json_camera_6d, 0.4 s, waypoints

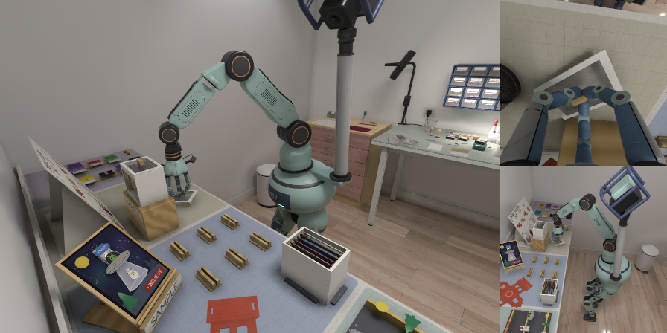R -286 106 1009, 5 92 40, 35 36 -86, 10, tips 0 -13 145, 10 3 144, -13 8 146. Base. Camera 534, -3 -92 -40
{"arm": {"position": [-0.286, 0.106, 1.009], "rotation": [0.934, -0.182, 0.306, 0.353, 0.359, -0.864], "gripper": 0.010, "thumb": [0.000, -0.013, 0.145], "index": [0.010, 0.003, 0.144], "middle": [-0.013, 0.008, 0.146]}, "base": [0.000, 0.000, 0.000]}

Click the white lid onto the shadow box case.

{"arm": {"position": [-0.285, 0.101, 1.007], "rotation": [0.934, -0.182, 0.306, 0.353, 0.359, -0.864], "gripper": 0.000, "thumb": [0.000, -0.005, 0.141], "index": [0.005, 0.001, 0.142], "middle": [-0.002, -0.002, 0.139]}, "base": [0.000, 0.000, 0.000]}
